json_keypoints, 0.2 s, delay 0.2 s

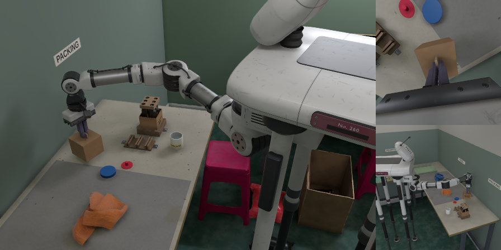R 872 118 128, 0 0 -100, 8 100 0, 4. Base. Camera -57 791 915, 45 -68 -57, -84 -54 -2
{"arm": {"points": [872.0, 117.9, 248.2, 871.2, 106.0, 128.2, 873.2, 130.1, 128.2]}, "base": [0.0, 0.0, 0.000]}

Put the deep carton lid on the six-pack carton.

{"arm": {"points": [857.6, 70.4, 332.4, 854.3, 61.1, 212.4, 861.7, 79.7, 212.4]}}
